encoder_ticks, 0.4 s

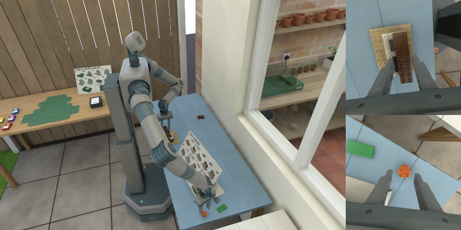R joints 67 74 -121 82 -90 36 -111, 401 -641 58, 0 0 -100, -85 -52 0, 49. L joints 43 25 -110 137 33 -97 36, 206 81 118, 0 0 -100, -99 -17 0, 42. Torso joints 888. Base. Camera 238 -1368 1358, 2 80 -60, 99 -7 -7
2806,2889,670,2984,1023,2455,782,49,2543,2331,793,3604,2422,945,2460,42,888,0,0,2048

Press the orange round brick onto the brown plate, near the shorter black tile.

2806,2889,670,2984,1023,2455,783,49,2543,2331,793,3606,2424,941,2462,2,888,0,0,2048
